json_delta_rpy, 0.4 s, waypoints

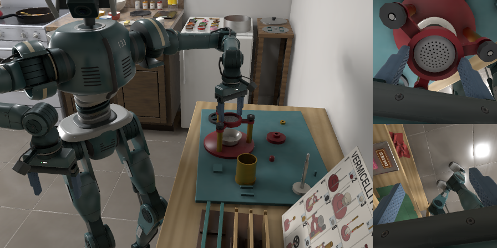R 404 -312 1013, 0 -1 -100, -72 -69 1, 96. L 366 337 991, 3 0 -100, -9 -100 0, 73. Base. Camera 1151 -480 1608, -68 53 -50, 62 78 -1

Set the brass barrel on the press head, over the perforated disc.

{"right": {"position": {"x": 0.4, "y": 0.1, "z": -0.2}}, "left": {"position": {"x": 19.5, "y": -11.1, "z": 26.7}, "rotation": {"roll": 0.0, "pitch": 0.0, "yaw": 7.3}, "grip": 0.80}}
